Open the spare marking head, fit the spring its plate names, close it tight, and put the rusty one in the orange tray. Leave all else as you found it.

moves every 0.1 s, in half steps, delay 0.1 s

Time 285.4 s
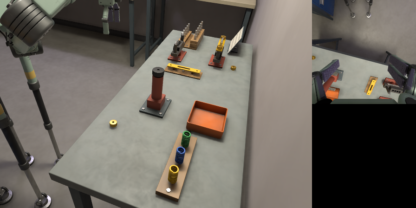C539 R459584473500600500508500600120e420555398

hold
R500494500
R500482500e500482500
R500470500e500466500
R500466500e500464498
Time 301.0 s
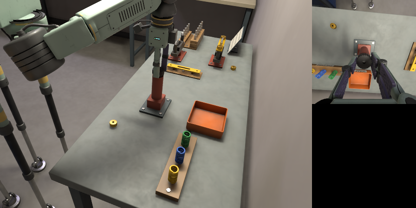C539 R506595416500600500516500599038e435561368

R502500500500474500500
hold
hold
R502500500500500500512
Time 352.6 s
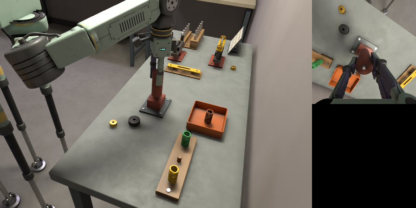C539 R506603416500600500484500599036e435566366

hold
hold
hold
R500502500500500500518
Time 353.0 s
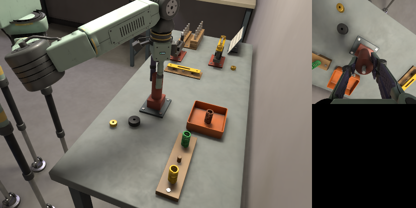C539 R506606416500600500484500599036e435567366

hold
hold
hold
hold
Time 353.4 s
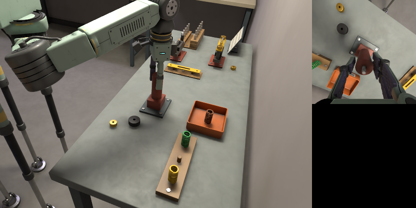C539 R506606416500600500484500599051e435567365

hold
R500492500
R500476500
R500454498
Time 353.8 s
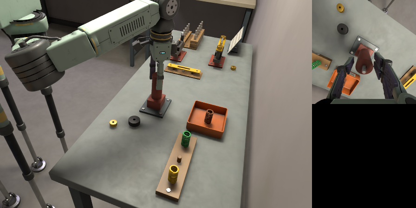C539 R506605416500600500484500599054e435567366

R498434494
R484434481
R469452460500502500500
R455476440500504500505
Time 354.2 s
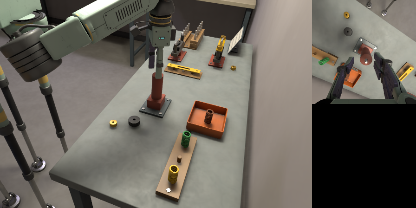C539 R504593414500600500484500599054e434562367

R441492423500504500500
R439512421e411502467
R446534428500504502500e405496474
R459560447e430516478
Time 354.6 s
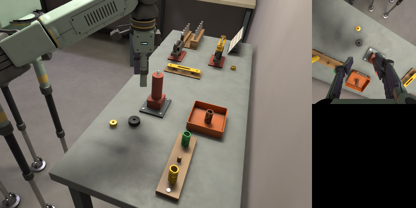C539 R492592398501600500487500599059e418562360

R480586472500504500500e460540479
R493600489500504500500
R498598496498504500500
R500578500
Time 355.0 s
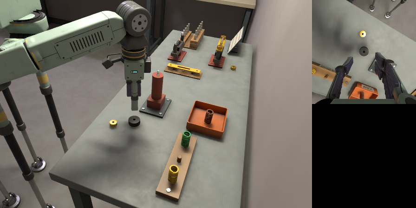C539 R488611392500600500490500599059e407569356

R500556500500502500500
R500532500
hold
hold
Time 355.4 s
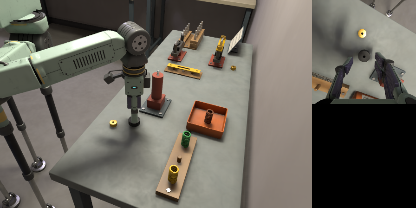C539 R488621392500600500491500600059e407575354

hold
R500500500
R500504500
R500520500
R500536500
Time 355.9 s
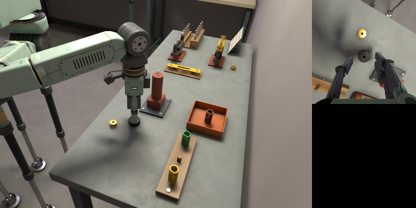C539 R488622392500600500491500600059e407575354

R500540500
R500536500
R500520500
hold
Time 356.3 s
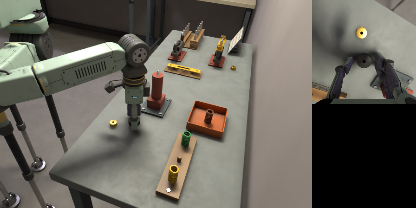C539 R488630392500600500491500600059e406579354

hold
R500500500500500502460
R500500500500500502460
R500500500500500500460
R500500500500500498460
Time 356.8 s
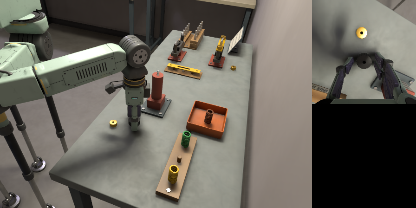C539 R488630392499600500491500600054e407580354

R500500500500500500460
R500500500500500500461
hold
hold
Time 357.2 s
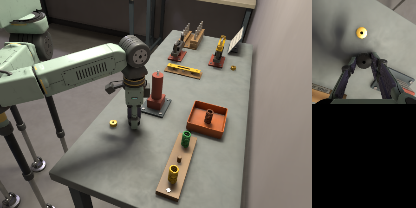C539 R488630392500600500491500600038e407580354

hold
hold
R500484500
R500462500
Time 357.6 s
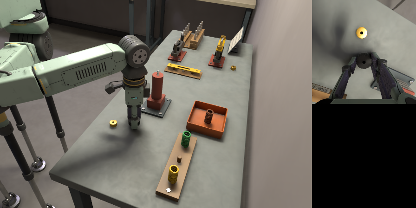C539 R488630392500600500491500600038e407580354

R500432500500498500500
R500412500
R500396500500498500500
R500390502500498500500
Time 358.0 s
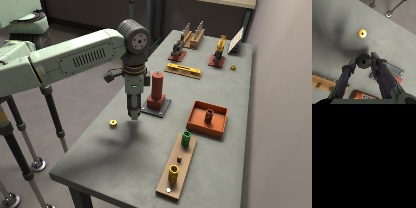C539 R488617392500600500490500599038e407573355

R504390506500496502500
R511394515500496502500
R529414538500496500500e545444530
R545442560
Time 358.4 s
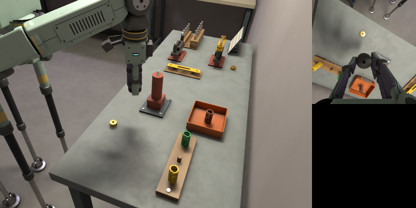C539 R488593394500600500488500599038e411562359

R559468577498496500500
R563492581
R556506572
R541512553502498498500
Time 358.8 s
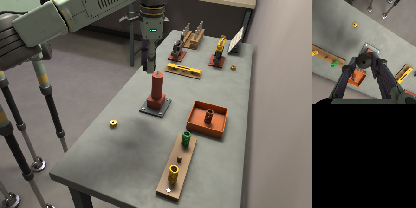C539 R500585409499600499485500599038e426554367

R523520532
R511526515
R504516504500500500500
R500506500
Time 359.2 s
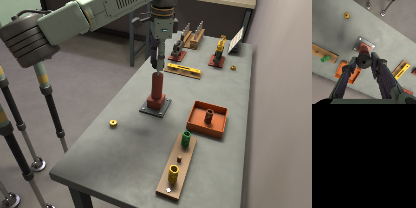C539 R506589416500600500484500599038e433555370

hold
hold
hold
R502502498
R502506498
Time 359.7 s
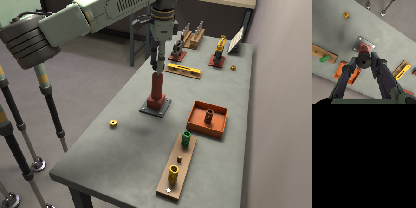C539 R506590417500600500484500599038e434555370

R500508500
R500512500
R500512500
R500510500
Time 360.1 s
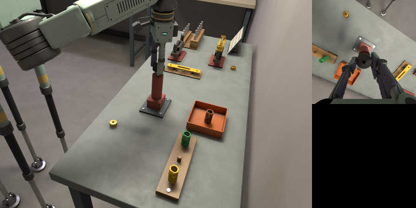C539 R506592416500600500484500599038e434556369

hold
hold
hold
R500506500
R500514500500508500500e494496499
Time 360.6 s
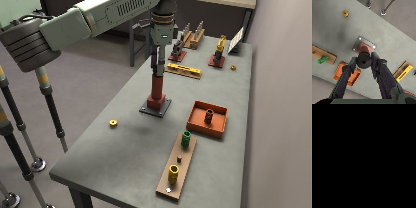C539 R506593416500600500484500599038e434557369

R500512500500550500500
R500506500500596500500
R500506500500618500500e488480505
R500506500500622500500e494494501
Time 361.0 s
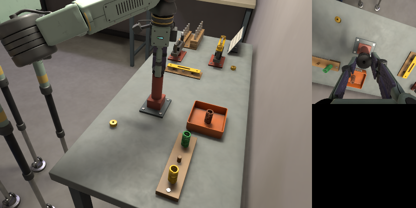C539 R506594416500600500519500598038e432553370

R500506500500622500500e500504498
R500504500500624500500e498498500
R500504500500626500500e498498500
R500504500500624500500e502508496
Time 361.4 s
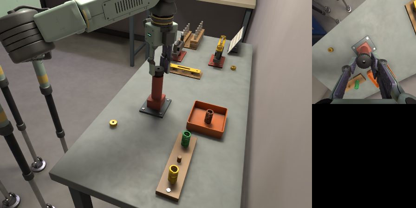C539 R506594416500600500588500547038e431552370

R502504500500626500500e500500500
R502504500500624500500e500500500
R502504500500622500500e500504498
R502504500500622500500e502504500
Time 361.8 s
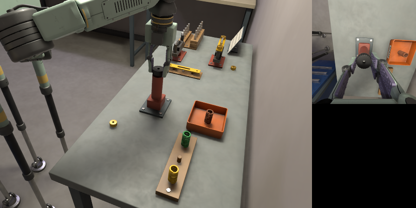C539 R506594416500600500592500460038e431552370

R502504500500624500500e498498500
R502504500500624500500e500498500
R502504500500622500500e504506498
R502504500500622500500e502504500
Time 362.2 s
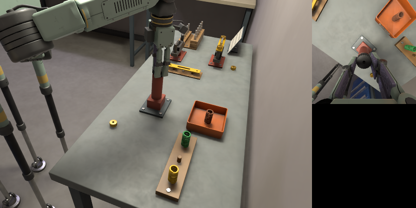C539 R506594416500600500525500403038e431552370

R502504500500622500500e502502500
R502504500500626500500e498496502
R502504500500624500500e500496502
R502504500500622500500e504508498
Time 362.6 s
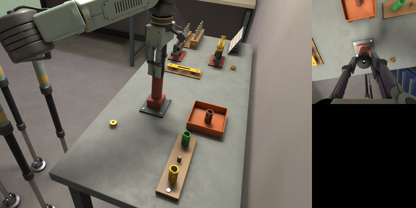C539 R506594416500600500440500420038e431552370

R502504498500622500500e502504498
R502504498500622500500e502504500
R502504500500624500500
R502504500500618500500e487472509
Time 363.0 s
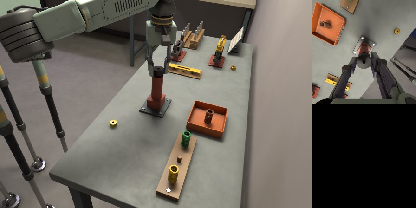C539 R506594417500600500400500495038e431553370

R502504498500572500500
R500504498500528500500
hold
hold
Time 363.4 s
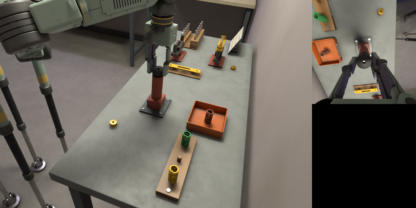C539 R506595417500600500413500549038e429548371

R502504500500500500512
hold
hold
hold
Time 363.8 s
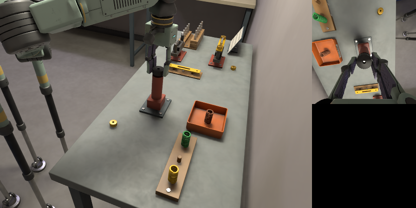C539 R506595416500600500413500550043e429548371

R498498500500490500500
R500498500500450500500
R500500500500406500500
R500500500500384500500
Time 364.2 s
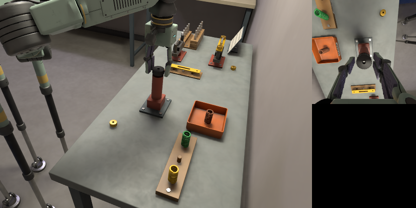C539 R506595416500600500407500536050e430550371

R500500500500376500500
R500500500500378500500e523548490
R500500500500378500500e520536494
R500500500500380500500e508512499
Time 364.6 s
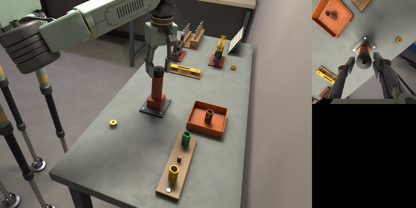C539 R506595416500600500413500451050e434559368

R500500500500378500500e504504500
R500500500500378500500e500498500
R500500500500378500500e496490502
R500500500500378500500e500498502
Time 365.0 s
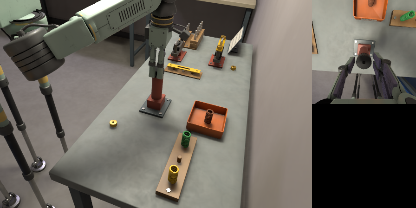C539 R506595416500600500484500401050e435561368

R500498500500376500500e500500500
R500500500500378500500e502502500
R500500500500378500500e498498500
R500500500500380500500e500502500
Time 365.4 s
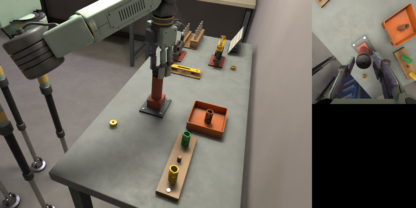C539 R506595416500600500567500426050e435561368

R500498500500380500500e500500500
R500500500500378500500e502502500
R500500500500378500500e500498500
R500500500500376500500e500500500
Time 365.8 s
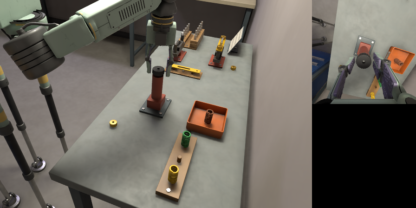C539 R506594416500600500600500506050e435561368

R500500500500378500500e498498500
R500500500500378500500e502504500
R500498500500380500500e496494500
R500500500500380500500e500500500
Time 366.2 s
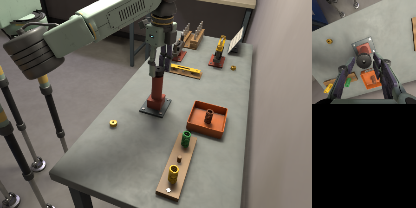C539 R506594416500600500557500582050e435561368

R500500500500388500460
R500500500500428500460
R500500500500474500460
R500500500500496500460
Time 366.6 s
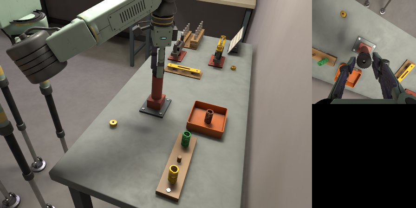C539 R506594416500600500486500599042e436563368

R500500500500500500490
R500500500500500500490
R500500500500508500490
R500500500500550500500
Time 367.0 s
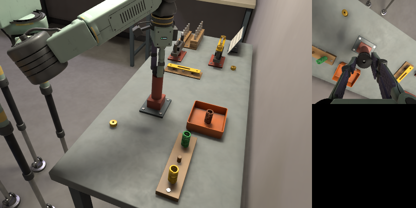C539 R506594416500600500484500599038e436564368

R500500500500596500500
R500500500500618500500
R500500500500624500500e477454510
R500500500500622500500
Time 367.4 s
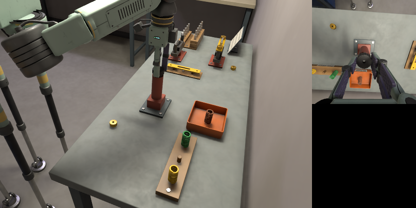C539 R506594416500600500540500592038e434559368

R500500500500622500500e491476507
R500500500500620500500e496490502
R500500500500622500500e500500500
R500500500500624500500e502502500
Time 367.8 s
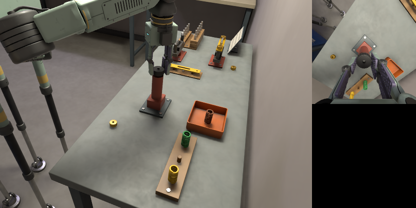C539 R506594416500600500597500526038e431552370

R502500500500622500500e500500500
R502500500500622500500e502502500
R502500500500620500500e500496502
R502500500500622500500e502502500
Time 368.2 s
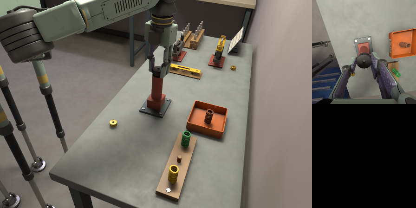C539 R506595416500600500580500440038e431553370

R502500500500624500500e500500500
R502500500500622500500e500500500
R502500500500624500500e502502500
R502500500500624500500e500498502
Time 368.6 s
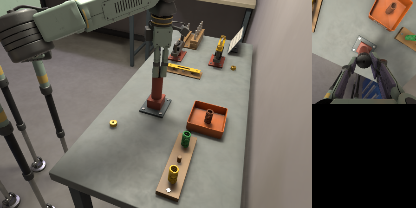C539 R506595416500600500504500400038e431552370

R502500498500622500500e502502500
R502500498500622500500e500498500
R502500498500622500500e502502500
R502500498500622500500e500502500
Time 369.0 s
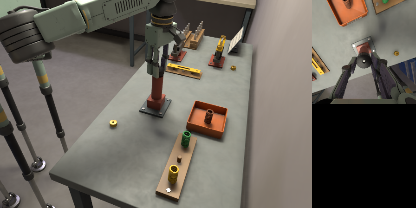C539 R506595417500600500424500435038e431552370

R502500498498622500500e498498500
R502500498498620500500e492484505
R500500498500612500500e498494502
R500500498500574500500
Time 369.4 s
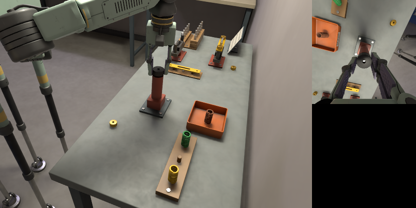C539 R506595417500600500402500519038e430551370

hold
hold
hold
R500500498498500500512
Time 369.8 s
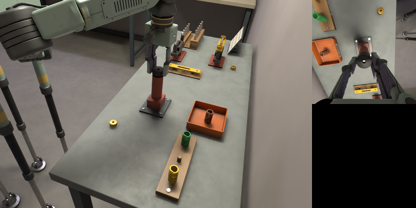C539 R506595417500600501413500549038e430551370

hold
R500500498500500500500
hold
hold
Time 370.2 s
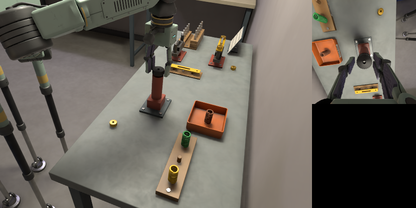C539 R506595416500600500413500549050e430551370

hold
R500500502500474500500
R500500500500426500500e515532491
R500500500500392500500
R500502500500382500500
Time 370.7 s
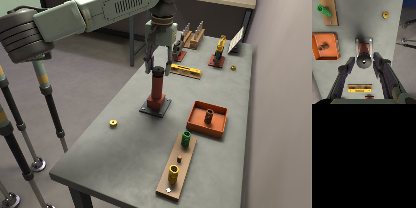C539 R506595416500600500403500526050e431554369

R500500502500378500500
R500500500500376500500e510514499
R500500500500376500500e504506500
R500500500500378500500e500498500
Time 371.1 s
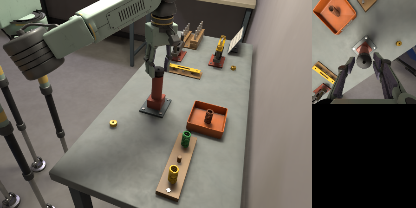C539 R506595416500600501419500442050e435561368

R500500500500378500500e502502500
R500500500500378500500e498498500
R500500500500380500500e502504500
R500500500500380500500e498498500
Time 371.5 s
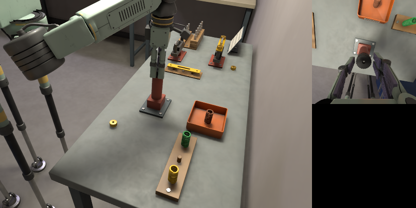C539 R506595416500600500495500400050e435561368

R500500500500378500500e500500500
R500500500500376500500e498498500
R500500500500378500500e498496500
R500500500500380500500e498498500
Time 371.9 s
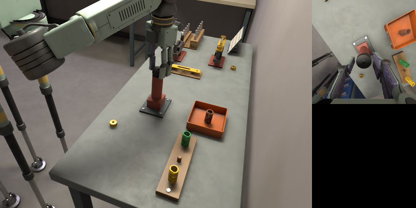C539 R506595416500600500575500434050e435561368

R500500500500380500500e498498500
R500500500500380500500e502502500
R500500500500378500500e498500498
R500500500500378500500e502502500
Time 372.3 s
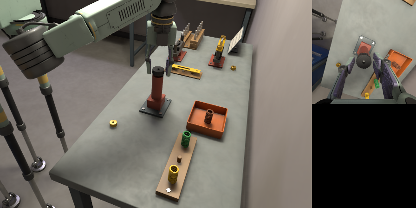C539 R506595416500600500599500517050e435561368

R500500500500376500500e500500500
R500500500500378500500e502502500
R500500500500380500500e500500500
R500500500500378500500e502502500
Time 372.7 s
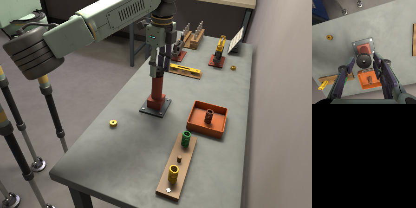C539 R506595416500600500548500588050e435561368

R500500500500404500460
R500500500500454500460
R500500500500488500460
R500500500500500500460
